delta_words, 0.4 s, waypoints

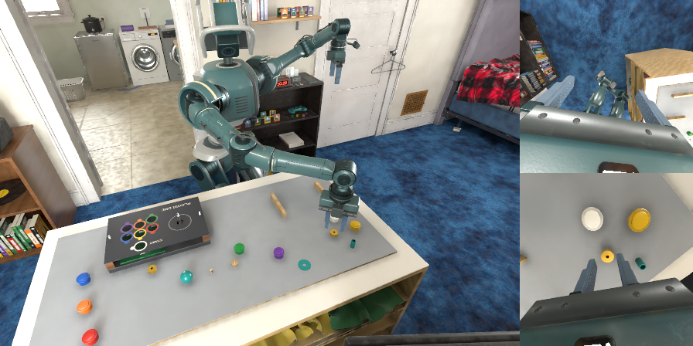R 224 662 624, 0 100 1, 94 0 -34, 36. L 335 402 1304, 0 100 0, -2 0 -100, 110. Base. Camera 1573, -1 58 81, 100 2 0

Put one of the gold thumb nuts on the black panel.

R right 2 down 26 near 2 tipaway 0 L right 0 B500500500
